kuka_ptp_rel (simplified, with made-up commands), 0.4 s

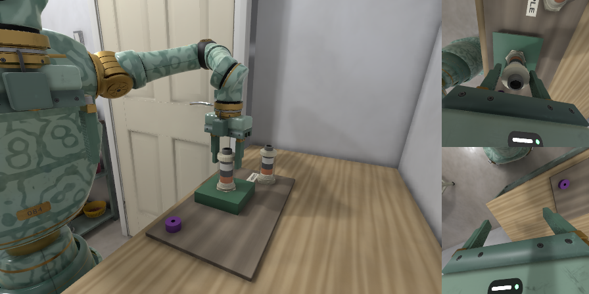R joints 127 15 -99 105 -96 99 -124, 412 -10 221, 0 0 -100, 0 100 0, 110. L joints -34 109 38 120 125 -91 -14, 415 362 118, -1 0 -100, 99 11 -1, 57. Torso joints 263. Base. Camera 748 -65 339, -60 73 -32, 77 64 2

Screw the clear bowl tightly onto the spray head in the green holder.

R: PTP_REL {A1 0.18, A2 0.01, A3 0.10, A4 0.02, A5 0.07, A6 0.12, A7 -0.02}
L: PTP_REL {A1 5.69, A2 2.67, A3 -7.20, A4 0.17, A5 0.28, A6 4.23, A7 45.57}
SET_torso({t1 -1.0})
